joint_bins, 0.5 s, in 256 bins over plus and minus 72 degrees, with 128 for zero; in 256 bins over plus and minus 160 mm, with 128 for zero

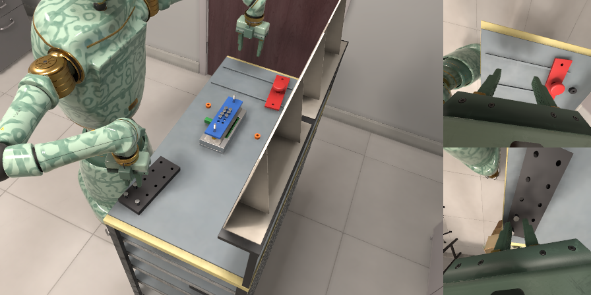R joints 107 78 -95 127 -123 109 -97, 394 -342 70, 0 1 -100, 93 36 0, 24. L joints 99 62 -75 106 140 -129 0, 484 332 129, -1 -1 -100, 100 -1 -1, 65. Torso joints 251. Base. Camera 845 -808 984, -23 59 -77, 91 41 4

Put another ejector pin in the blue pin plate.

126 128 127 128 127 125 129 55 128 128 128 128 128 128 128 152 128 128 128 128
